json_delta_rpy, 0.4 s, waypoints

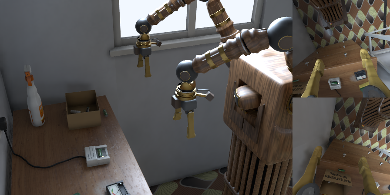R 414 -428 172, 0 0 -100, 0 100 0, 100. L 428 47 171, 0 0 -100, 0 100 0, 100. Camera 850 873 824, -28 -82 -51, -94 33 0

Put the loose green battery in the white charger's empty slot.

{"right": {"position": {"x": 0.7, "y": 0.3, "z": -35.5}, "rotation": {"roll": -0.1, "pitch": 0.0, "yaw": 0.0}}, "left": {"position": {"x": 0.9, "y": 0.2, "z": -35.0}, "rotation": {"roll": 0.0, "pitch": -0.1, "yaw": 0.0}}}
